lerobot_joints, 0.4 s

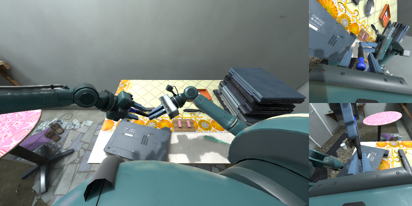R joints 16 44 -21 108 108 -70 -65, 400 -117 180, 1 93 -37, 100 -1 0, 11. L joints 100 28 -110 110 108 -29 69, 398 -67 222, 0 -71 -71, -1 -71 71, 47. Torso joints 381. Base. Head -20 45. Camera 106 -28 572, 66 -24 -71, -34 -94 0
{"right_j1.pos": 16.2, "right_j2.pos": 43.6, "right_j3.pos": -21.4, "right_j4.pos": 108.0, "right_j5.pos": 107.6, "right_j6.pos": -69.5, "right_j7.pos": -65.1, "right_grip.pos": 10, "left_j1.pos": 100.1, "left_j2.pos": 28.2, "left_j3.pos": -110.5, "left_j4.pos": 110.3, "left_j5.pos": 108.5, "left_j6.pos": -28.6, "left_j7.pos": 68.7, "left_grip.pos": 42, "t1.pos": 381.2, "forward.pos": 0.0, "left.pos": 0.0, "turn_left.pos": 0.0, "pan.pos": -20.1, "tilt.pos": 44.9}

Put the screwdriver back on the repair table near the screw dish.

{"right_j1.pos": 16.5, "right_j2.pos": 45.6, "right_j3.pos": -21.1, "right_j4.pos": 108.8, "right_j5.pos": 106.8, "right_j6.pos": -70.0, "right_j7.pos": -63.8, "right_grip.pos": 5, "left_j1.pos": 104.0, "left_j2.pos": 39.4, "left_j3.pos": -106.1, "left_j4.pos": 115.8, "left_j5.pos": 113.7, "left_j6.pos": -37.5, "left_j7.pos": 64.2, "left_grip.pos": 42, "t1.pos": 381.3, "forward.pos": -0.1, "left.pos": 0.0, "turn_left.pos": 0.0, "pan.pos": -20.1, "tilt.pos": 44.9}
